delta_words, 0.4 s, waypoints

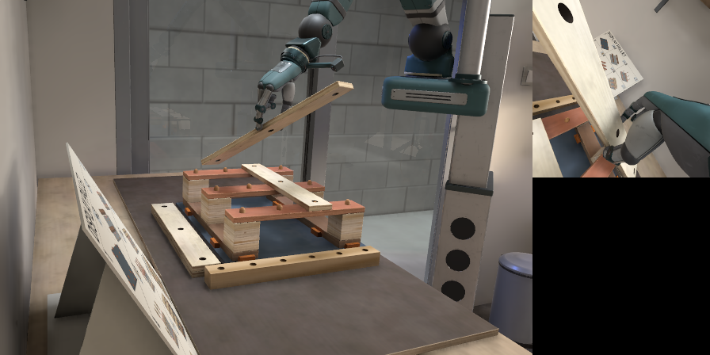R 15 137 1050, -11 99 1, -70 -7 -71, 32, tips 15 14 124, 16 79 126, 7 44 63. Base. Camera 414, 1 24 97, 100 -5 0

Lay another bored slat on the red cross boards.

R left 55 up 20 away 122 tipnear 7 cw 27 tipright 9 close 15t500513498i500487498m500500500
